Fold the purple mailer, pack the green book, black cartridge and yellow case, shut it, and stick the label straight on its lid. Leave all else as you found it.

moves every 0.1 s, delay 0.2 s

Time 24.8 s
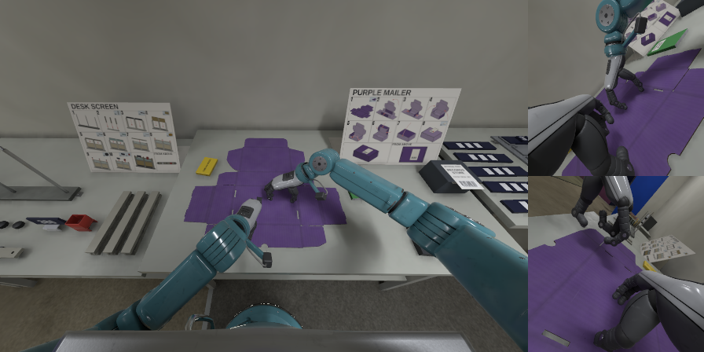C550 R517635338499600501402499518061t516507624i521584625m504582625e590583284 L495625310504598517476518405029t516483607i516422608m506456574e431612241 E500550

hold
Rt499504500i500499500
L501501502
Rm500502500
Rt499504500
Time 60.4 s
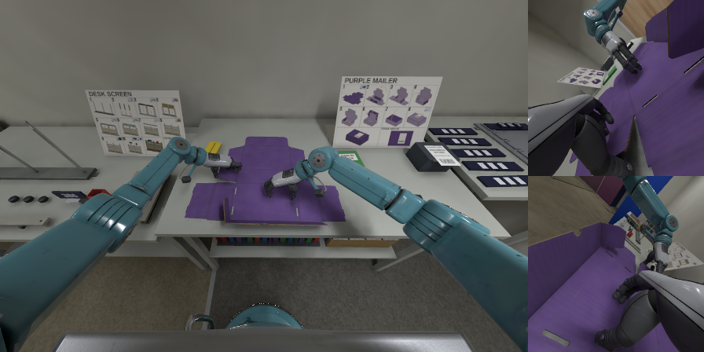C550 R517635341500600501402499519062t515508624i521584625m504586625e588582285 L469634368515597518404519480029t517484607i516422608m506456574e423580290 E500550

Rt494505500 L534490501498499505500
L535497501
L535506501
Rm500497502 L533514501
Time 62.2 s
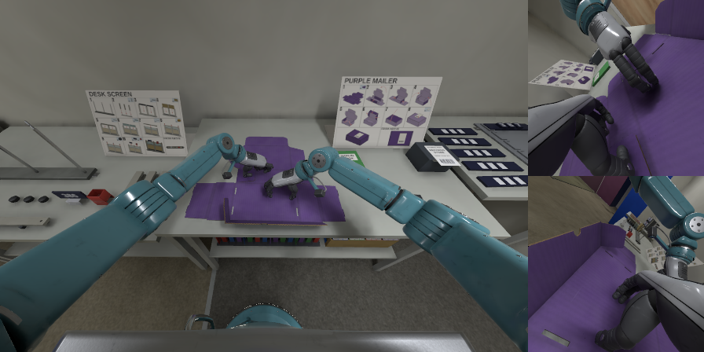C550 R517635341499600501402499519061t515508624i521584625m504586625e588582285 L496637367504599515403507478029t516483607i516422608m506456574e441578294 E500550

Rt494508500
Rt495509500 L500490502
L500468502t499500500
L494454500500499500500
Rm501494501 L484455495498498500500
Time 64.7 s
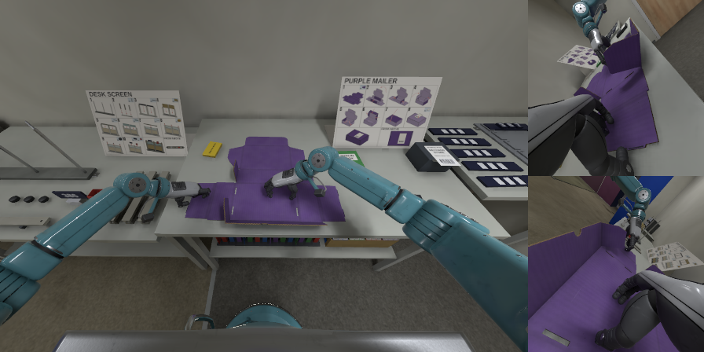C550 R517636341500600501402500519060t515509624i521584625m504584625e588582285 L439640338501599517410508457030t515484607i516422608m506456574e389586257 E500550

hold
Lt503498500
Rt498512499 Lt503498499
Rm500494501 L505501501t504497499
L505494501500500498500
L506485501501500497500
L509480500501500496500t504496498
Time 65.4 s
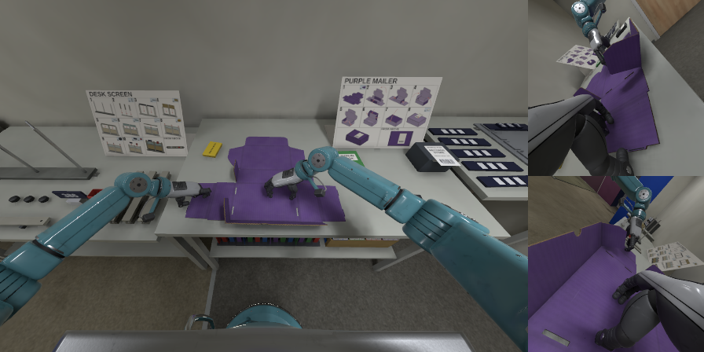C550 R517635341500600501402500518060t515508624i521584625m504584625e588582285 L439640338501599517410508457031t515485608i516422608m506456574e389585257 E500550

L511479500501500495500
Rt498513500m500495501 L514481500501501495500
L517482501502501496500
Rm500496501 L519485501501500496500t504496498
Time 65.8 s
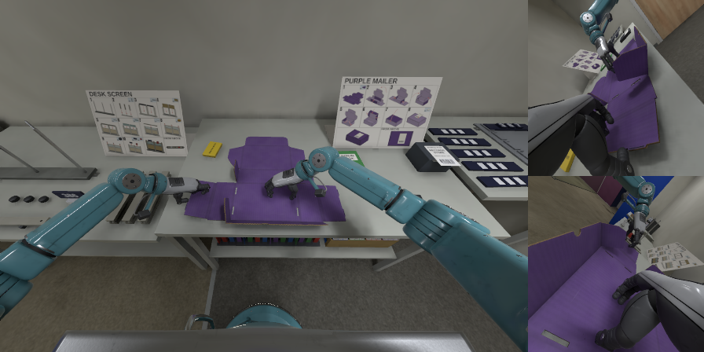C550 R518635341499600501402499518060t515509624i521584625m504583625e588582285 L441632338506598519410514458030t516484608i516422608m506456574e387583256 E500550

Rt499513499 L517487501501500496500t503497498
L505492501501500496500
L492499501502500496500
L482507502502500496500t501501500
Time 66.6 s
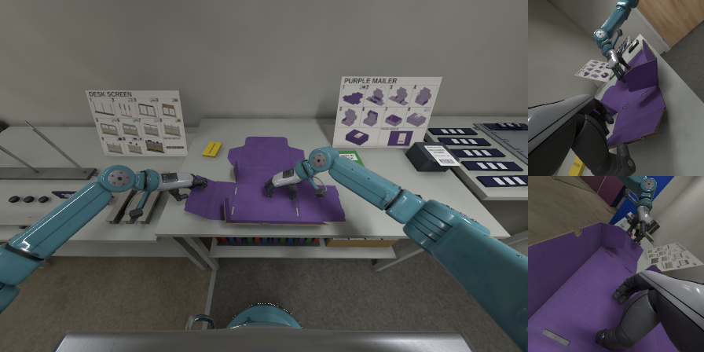C550 R517635341499600501402499518060t515509624i521584625m504584625e588582285 L440628338515596523412524460027t519481606i516422608m506456574e385583253 E500550

L496524505
Ri500500501 L505515503t498501500
L513505502e502501504
L519500502
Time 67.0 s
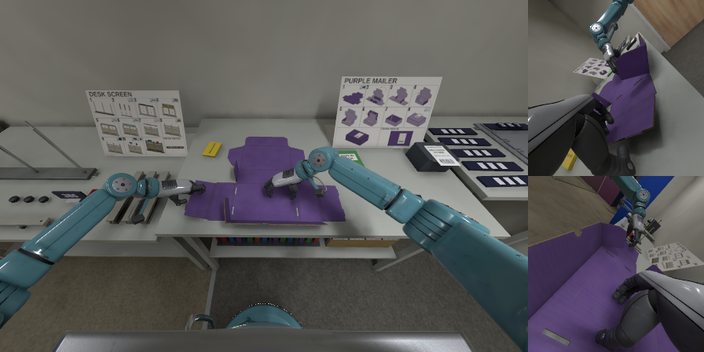C550 R518636341500600501402500518059t515510624i521584625m504584625e588582285 L438637339516596523412525460029t517483607i516423608m506456574e389587254 E500550

Ri500501500 L519497501
Rm500497501 L517485501499501501500
L515472501499503503500
Rt500511500m500498501 L516466500498504505500
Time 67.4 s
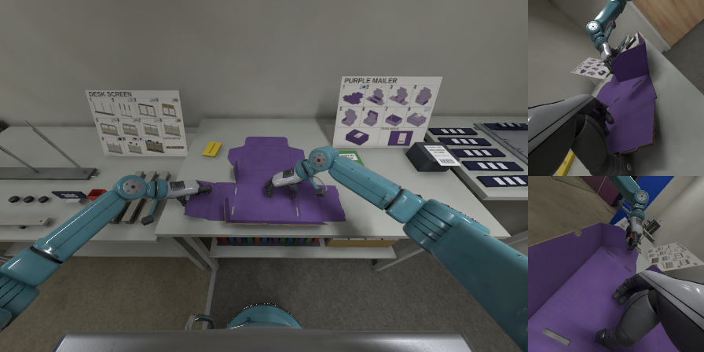C550 R518635341500600501402500518059t515510624i521584625m504583625e588582285 L445636338516596523412524460029t516483607i516423608m506456574e389586256 E500550

L518466500497504506500t501500500
L522468501496503508500
L527471501496503508500
Rm500499501 L530474500497504506500
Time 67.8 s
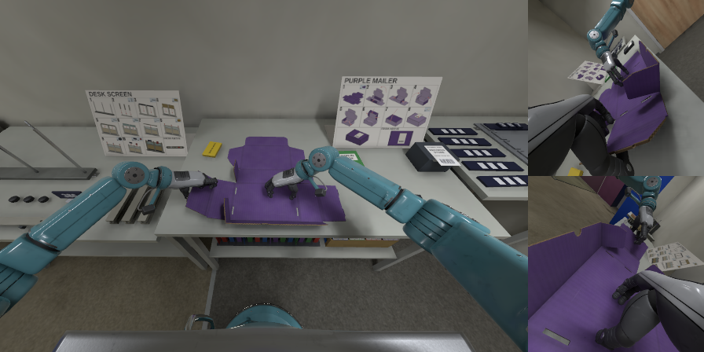C550 R518635341500600501402500518059t515510625i521584625m504583625e588582285 L451622338509598520408516464029t516484607i516423608m506456574e389582262 E500550

L531477500498505502500
Rt500510499 L533481500499505500500
L535485500500505500500
L537490500500505500500
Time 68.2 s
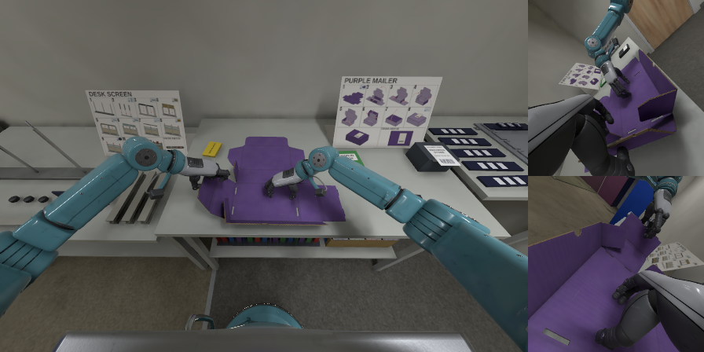C550 R518635341500600501402500518059t515510625i521584625m504583625e588582285 L463612337504599516405509469030t516484607i516423608m506456574e395581272 E500550

Rm500500501 L538494500500505500500
Rt501510500 L539499499500505500500
Ri499501500 L537502499499505500500
L524503500
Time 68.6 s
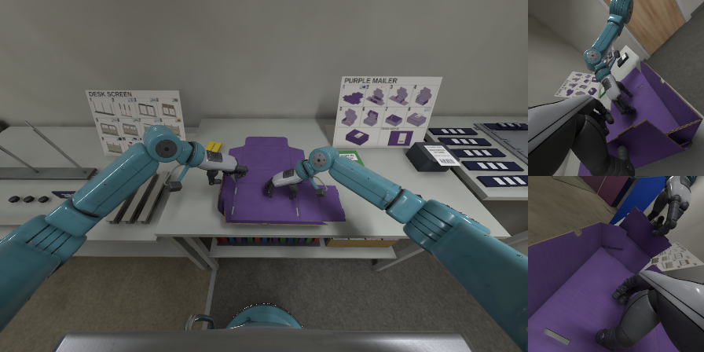C550 R518635341499600501402499518059t515510624i521584625m504584625e588582285 L479607336505599516403509476030t516484607i516422608m506456574e404582279 E500550

Rm500500501
Rt500509500
Lt500499500
Rm500501501
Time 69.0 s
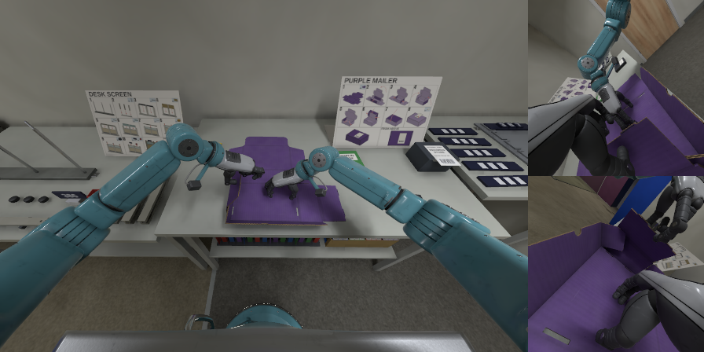C550 R518635341500600501402499518059t516510624i521585625m504584625e588582285 L487608336505599515402508479030t516484607i516422608m506456574e409583282 E500550

L502495503499501500500
L507484504496502501500t499500500
L508481506492503503500
Rt500508501 L503489507488504505500
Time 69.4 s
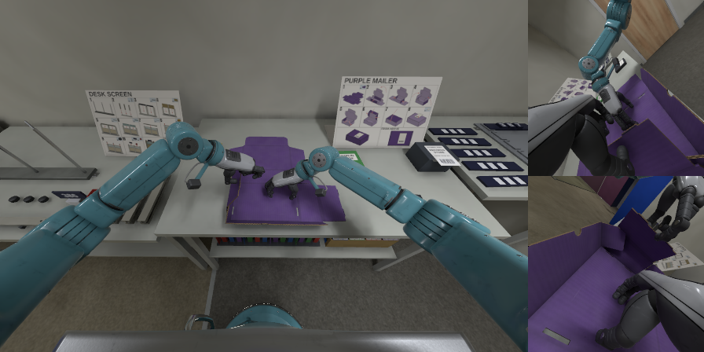C550 R518635341500600501402499518059t516510624i521585625m504584625e588582285 L488605336505599513402507480029t516483607i516423608m506456574e410581284 E500550

L498497507489504504500
Ri500500501
Rm500502501 Lt501500500
Rt500507500
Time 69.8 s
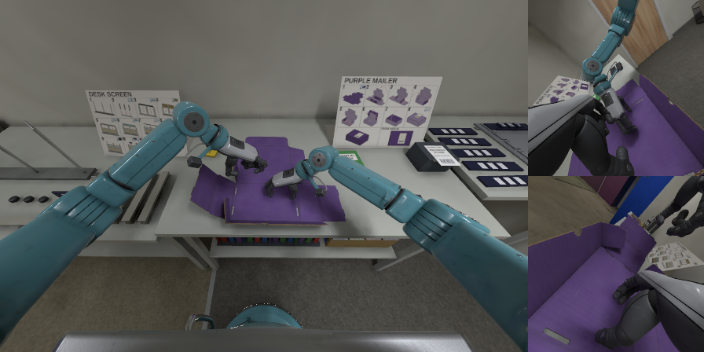C550 R518635341500600501402500518059t516510625i521585625m504584625e588582285 L488602337500600501401500485029t515483607i516422608m506456574e415576290 E500550

Rm500502501
Ri501500500
Lt500502503i500497505m500500504
Rt500506500 Lt502509512i500488514m499499520
Rm499502501 Lt501519516i502478516m498478541
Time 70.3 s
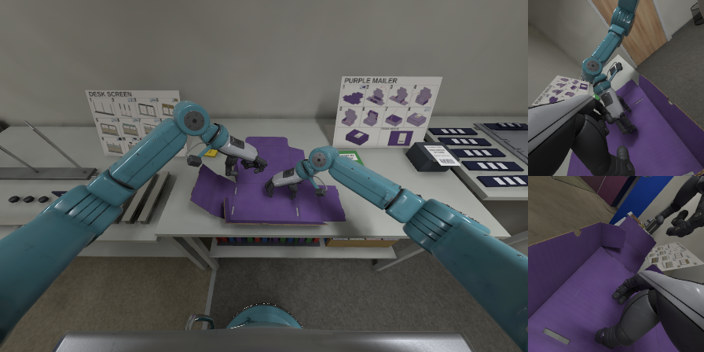C550 R518635341500600501402500518059t516510625i521585626m505584625e588582285 L488602337500600501401500485030t516484607i516422609m506456575e415576290 E500550

Ri500499500 Lt499524513i503477510m498445545
Ri500499499m499503501 Lt498519506i505486503m499446531
Rt500505499 Lt500510500i504495500m500461510
Rm499503501 Lt499504499i503498500m500480500
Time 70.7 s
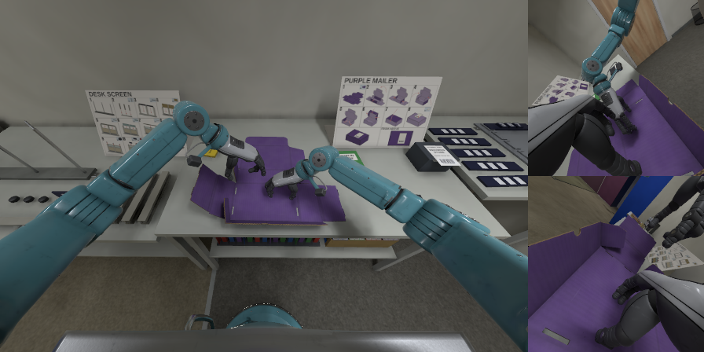C550 R518635341500600501402500518059t516510625i521584626m505584625e588582285 L488602337500600501401500485088t516508624i519396624m504413625e415576290 E500550

Li501499500
Ri500501500
Rt500505500m499504501 L500502502t499495501i500503501m500504500
Ri500501501 L500509502t500489501i500508501m500511500
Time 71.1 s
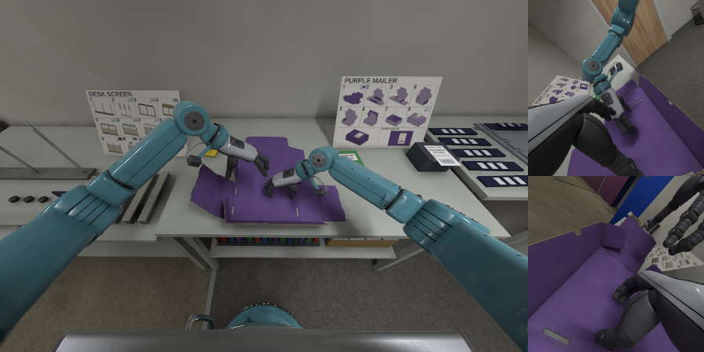C550 R518635341500600501402499518059t516510624i521584625m504584625e588582285 L488602337500600501401500485096t515511623i521394624m504394625e415576290 E500550

L500518502t500488501i500511501m500512500
Rt500505501m499504502 L500522502t500488500i500513500m500512500
L500522502t500489500i500511500m500512500
L500522501499500500500t500499500i500501500m500501500
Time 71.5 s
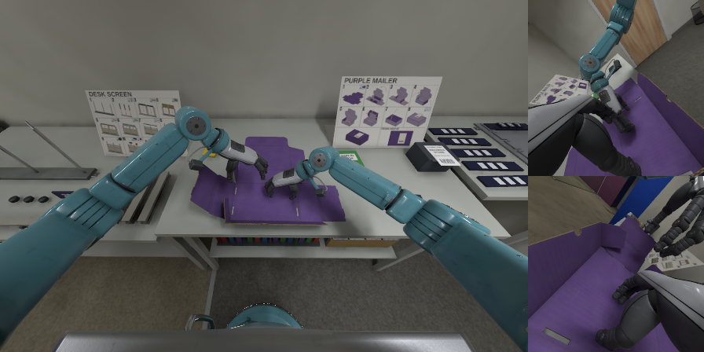C550 R518635341499600501402499518059t516510624i521584625m504584625e588582285 L488607337500600501401500485078t515499625i521406625m504406625e415578288 E500550

Rt499504501 L500522502t500491500i500506500m500504500
L500522502t500498500i500502500m500502500
L500522502t500496500i500504500m500505500
Ri501502500 L500522502t500496500i500503500m500502500
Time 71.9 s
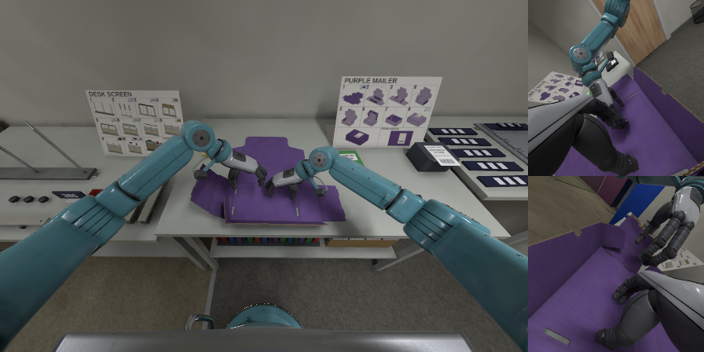C550 R518635341500600501402499518059t516510625i521584626m504584625e588582285 L488616337500600500401500485063t515491625i521413625m504412625e416582286 E500550

L501522502t500485499i500510500m500505500
Rt499503500 L500522502t500499500i500501500m500501500
Rm499505501 L500522502t500504500i500499500
L500522502
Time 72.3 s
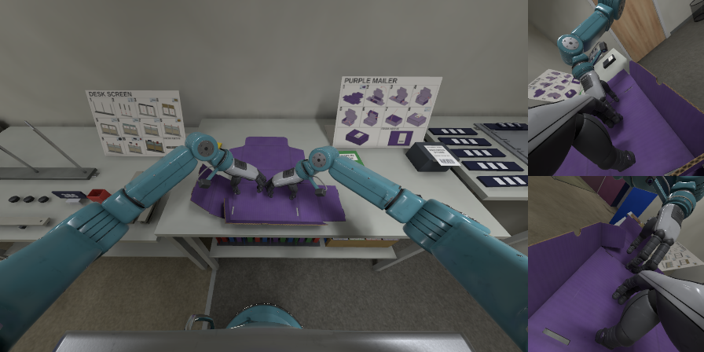C550 R518635341500600501402500518059t516510625i521584626m504584625e588582285 L488624337500600500401500485049t515482624i521420626m504417625e417585284 E500550

L500521502
L500519501499500501500
L500515502
Rt500502500 L500513502
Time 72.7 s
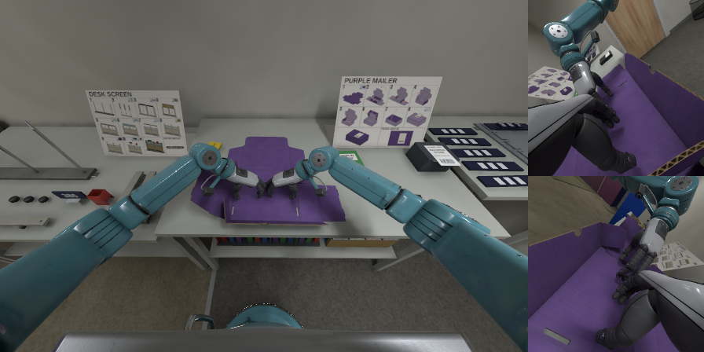C550 R518635341500600501402500518059t516510625i521584626m504584625e588582285 L488632337500600499401500485059t515490625i521416626m504416625e418587283 E500550

Ri500502499 L500512501
L500509501
hold
Rt500502500i500500501
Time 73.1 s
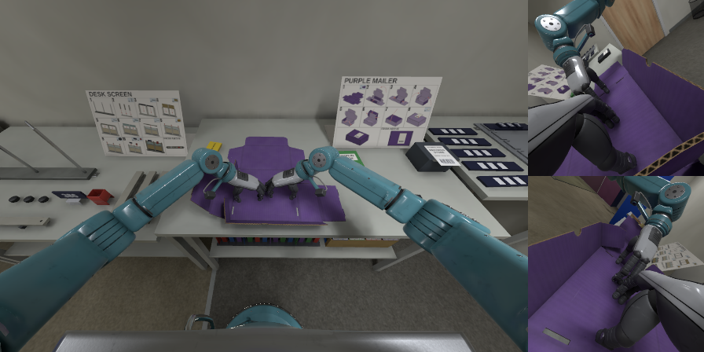C550 R518635341500600501402500518060t515510624i521585625m504584625e588582286 L488635338500600500401500485059t515490625i521416625m504416625e419588283 E500550

Ri500499501
Rm500506502 Li500499500
Rt500502501i500498500 L499509501m500498501
L499512501
L499514501i500498500
Rt500501501 L498516501
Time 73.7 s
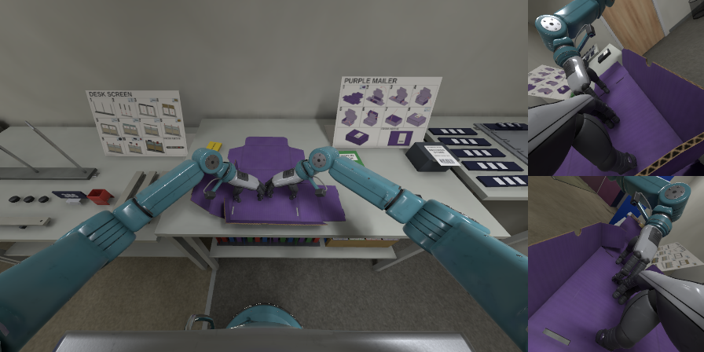C550 R518635341499600501402499518060t515510624i521585625m504584625e588582286 L488635338500600500401500485059t515491625i521417625m504417625e419588283 E500550

Ri499498500 L498517500t499499500m499496501
Li499497500
Ri500499500
Ri500501500 L498517501499500501500t499498500i499496500m499495501
Rm501506501
Rt500500499 Lm499494501
Rm501507501 Li500495500
R501501502499500500500 Lt499497500m499493501
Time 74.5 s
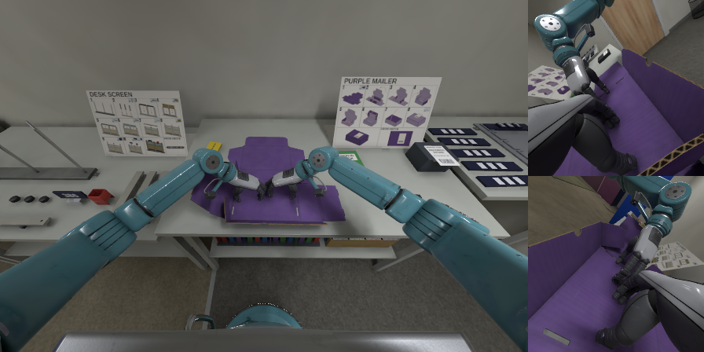C550 R518635341500600501402500519059t515510625i521584625m504584625e588582286 L489636338500600500401500485060t516492624i521417625m504418625e420588283 E500550

R504492500i500501500
R508483497499500500500t500499501 L498517500t498497500i499494500
R519476496m500501500
R526474499i500499500m500497499 Lt497496500m499494501
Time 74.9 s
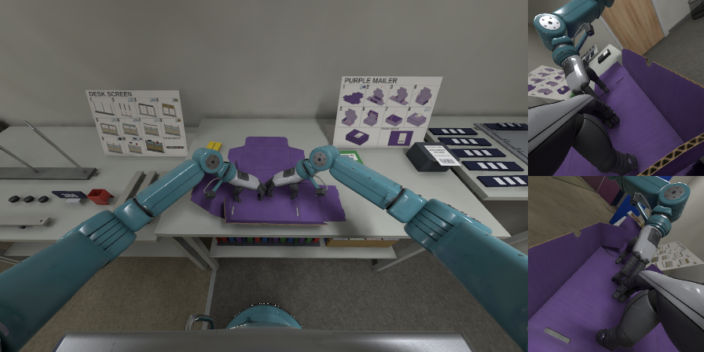C550 R519633340500600500402500519062t515510624i521585625m504590626e590581285 L489635338500600500401500485061t517492624i522417625m504416625e419588282 E500550

R519484501499500500500m500494499 Lm500494502
R508495502 Li499495501
Lt497496501
Lt496496501
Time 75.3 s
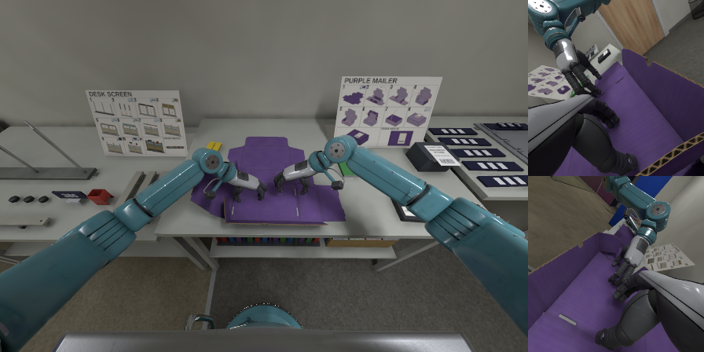C550 R526624339500600500402500519061t515509625i521584625m505587625e596578284 L488635338500600500401500485061t516492624i521416625m504416625e419588283 E500550

hold
Lt496496500
Lt497497500m500497501
R500503503 Lt499494500i500501500m500501500
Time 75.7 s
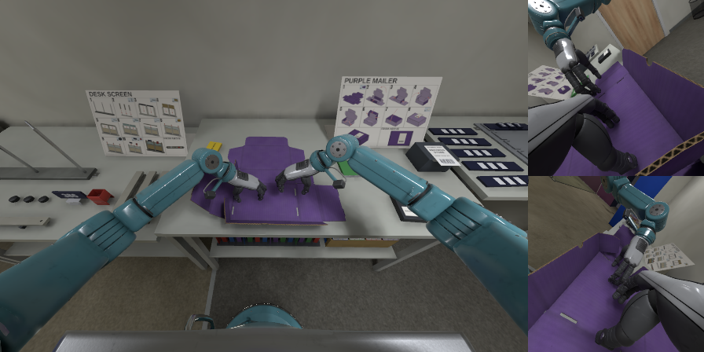C550 R527624339500600500402500519060t515509625i521584625m505585625e596578284 L488635338501600500401500485061t516491625i521415626m504416625e419588283 E500550

R500503504 Lt499490500i500504500m500503500
R500503503 Lt499488499i500506499m500504499
hold
L497517499t499488499i500504500m500502500
Lt499490499i500503500m500499500
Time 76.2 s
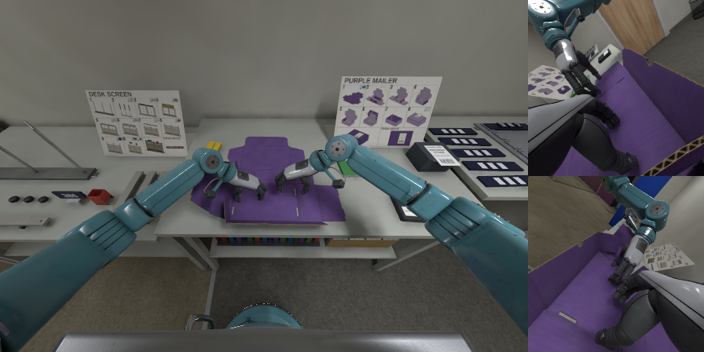C550 R526625339500600500402500519060t515509625i521584625m505585625e596578284 L489635338500600500401500485060t517492625i521417625m504418625e420588283 E500550

Ri500501500 Lt499493500m500498501
Rt500497500i499504501m499493498
Rt500490500i498511501m500474487
Rt500483499i496517499m501464469
Rt500482498i495516498m502468455
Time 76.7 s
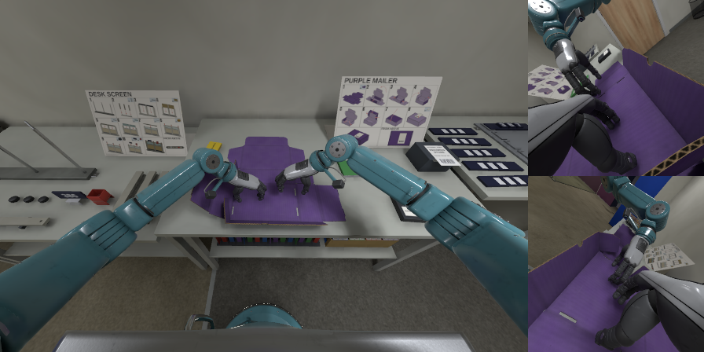C550 R527625339500600500402500519061t515506625i520589626m504576622e596578284 L489635338500600500401500485057t516490624i522416625m504419625e420588283 E500550

Rt500487498i496511497m502483463
hold
Rm500499493
hold
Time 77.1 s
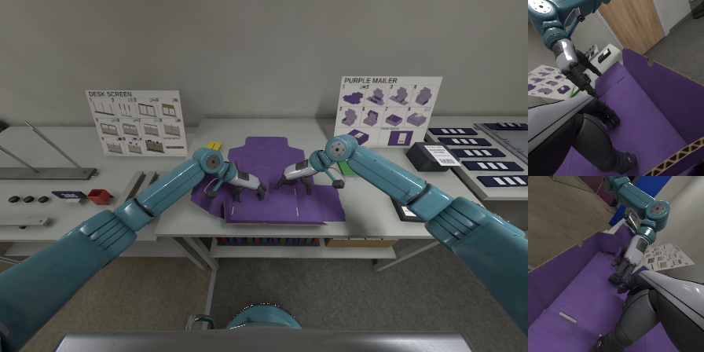C550 R527625339500600500402500519071t515488623i515605624m506544577e596578284 L489635338500600500401500485057t516490624i522417625m504419625e420588283 E500550

Lt499495500
Rm500500499 Lt499497500i499502500
Li499501500
Lt499498501m500497501
hold
Li499500501
Lt499499500
hold
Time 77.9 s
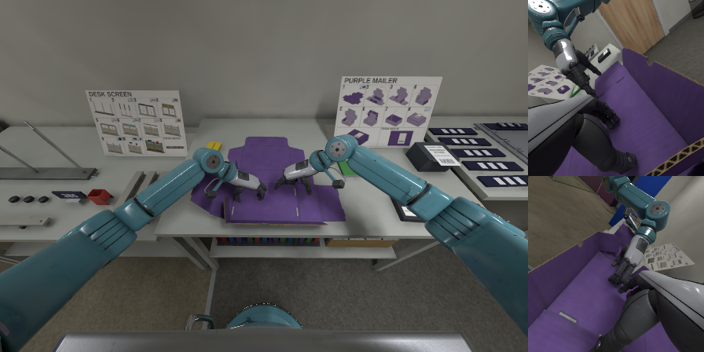C550 R527625339500600500402500519072t515488623i515606623m506544574e596578284 L489635338500600500401500485057t516490624i522417625m504419625e420588283 E500550

hold
hold
hold
Lt499499500
Lm500497500
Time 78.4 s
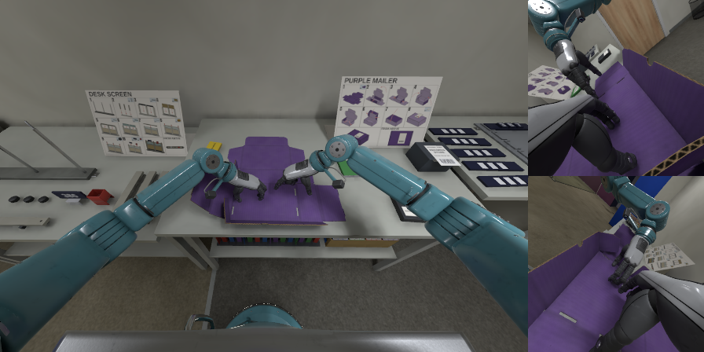C550 R527625339500600500402500519072t515488623i515606623m506544574e596578284 L489635338501600500401501485058t516491624i521417625m504419625e420588283 E500550

hold
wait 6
R504493498500506500500t500502501i500492502
R508485494500512500500t500507501i500485502
R511481492500514500500t500511501i500482496
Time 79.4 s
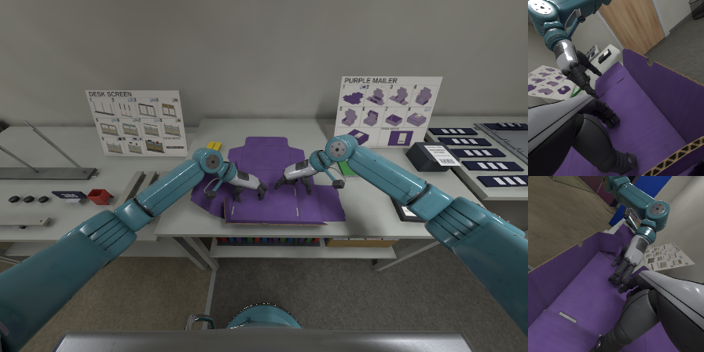C550 R527625339500600500402500520072t515488623i515606623m506544574e597578283 L489635338501600500401501485059t516491624i521417625m504417625e420588283 E500550

R511481492500514500500t500513501i500486492
R510481492500514501500t500511501i500488485
R510482492500515501500i500493488
R510483491499515500500t500502497
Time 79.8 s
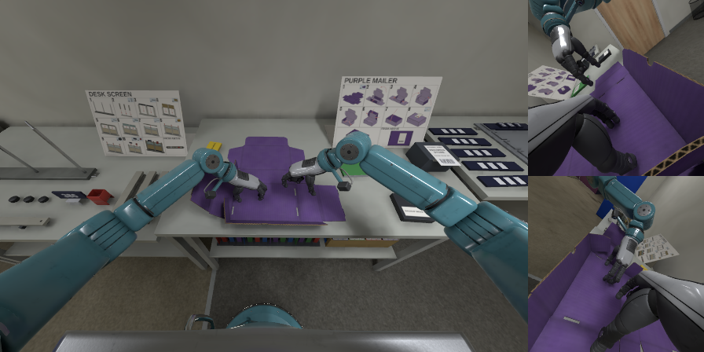C550 R531616336500600500408500539049t515500626i515585619m506544574e605576278 L489635338501600500401501485059t516491624i521417625m504417625e420588283 E500550

R510485490499514500500t501504493i501498496
R510492486500514500500t500509486
R510499482500514500500t500511484
R509505478499515500500t500510496i500496499m500500499
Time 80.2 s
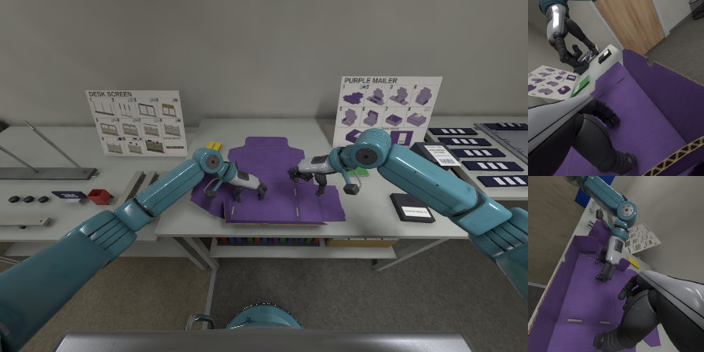C550 R535609331500600500418499557039t516507622i516578608m506544574e612574273 L489635338501600500401501485059t516491624i521417625m504417625e420588283 E500550

R508509476499515500500t500497502i500499500m501500500
R508511475499514500500t500501496i500501500m500500501
R508511475500514500500t500504496i501496499m500500499
R508512475500514500500t500499496i500501500m499500500e510501481
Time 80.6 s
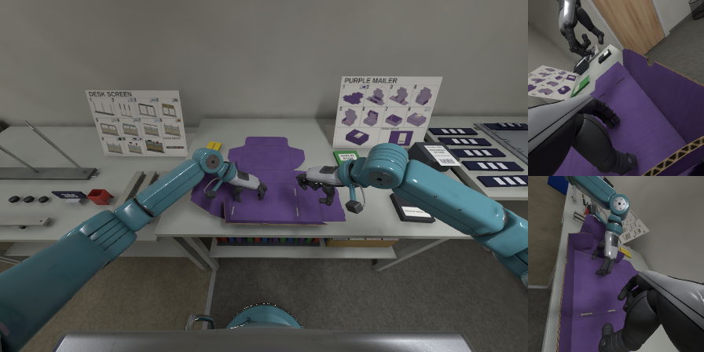C550 R539611321500600500432499573030t516514614i516576607m506544574e617575265 L489635338501600500401501485059t516491624i521417625m504417625e420588283 E500550

R507514476499514500500t499498500i500499500
R505523482499513500500t500499498i499503501m500500501
R502532489499512500500t500501497
R500539497500509500500
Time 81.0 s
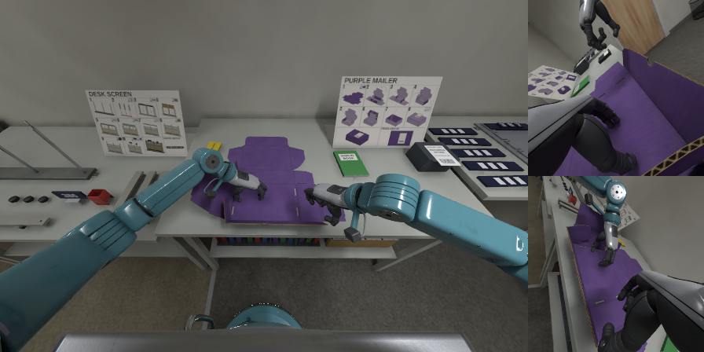C550 R542616310499600500448499585030t515515609i516576607m506544574e620577257 L489635338501600500401501485059t516491624i521417625m504417625e420588283 E500550

R499540503500507499500
R499529512500503500500
R500516521500498500500
R500502527500490500500
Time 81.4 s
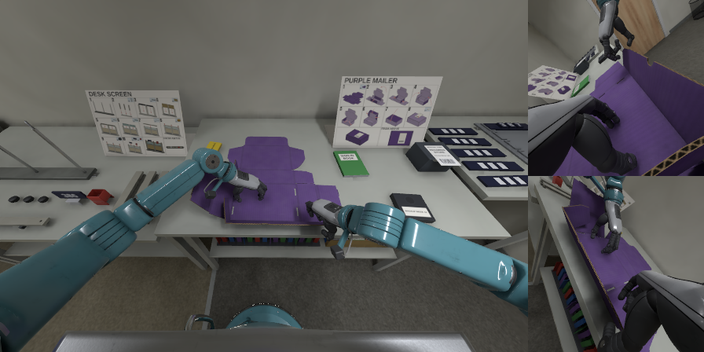C550 R542631309500600500459500591029t516516607i516577608m506544574e617584253 L489635338501600500401501485059t516491624i521417625m504416625e420588283 E500550

R499493528500484500500
R495489529500481500500
R490490529500480500500
R481490528500483500500
